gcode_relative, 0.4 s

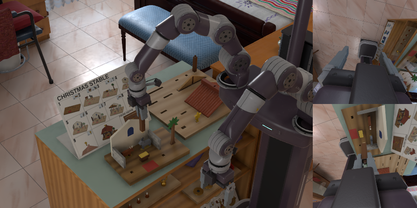R 407 -358 266, -13 1 -99, -7 -100 0, 17. L 510 144 293, 0 0 -100, 0 -100 0, 94. Base. Camera 1380 829 1523, -52 -59 -62, -75 66 0

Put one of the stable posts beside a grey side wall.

T1 G91 G1 X75.1 Y31.7 Z-24.7 A-0.1 B-0.2 C-0.5 S0.0
T2 G91 G1 X0.0 Y0.3 Z0.0
